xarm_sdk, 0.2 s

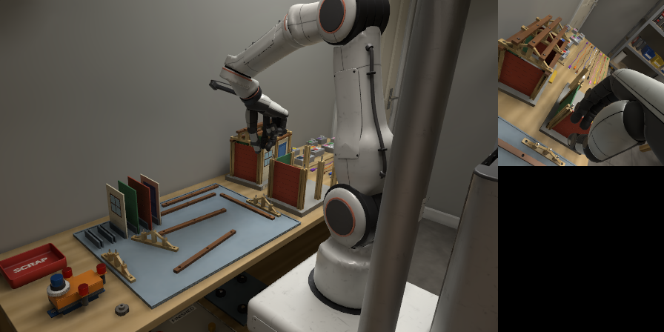R 546 -267 235, 1 -6 -100, 3 -100 6, 16, tips 21 48 177, 33 85 178, 9 85 177, -14 57 94, -30 56 84. Base. Camera -208 623 616, 63 -69 -36, -73 -68 4
arm.set_servo_cartesian([545.8, -267.3, 235.5, 176.8, -0.3, 1.8])
arm.set_gripper_position(102)
arm.move_thumb(21.0, 47.5, 176.9)
arm.move_index(33.2, 85.4, 178.0)
arm.move_middle(9.2, 85.0, 177.4)
arm.move_ring(-13.8, 56.9, 93.6)
arm.move_little(-30.2, 55.9, 84.3)
base.move(0.0, 0.0, 0.0)

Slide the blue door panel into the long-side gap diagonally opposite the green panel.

arm.set_servo_cartesian([580.2, -206.1, 240.0, 177.9, -0.1, 1.3])
arm.set_gripper_position(99)
arm.move_thumb(21.2, 47.9, 176.4)
arm.move_ring(-13.9, 57.3, 93.5)
arm.move_little(-30.2, 55.9, 83.6)
base.move(-0.1, 0.0, 0.0)
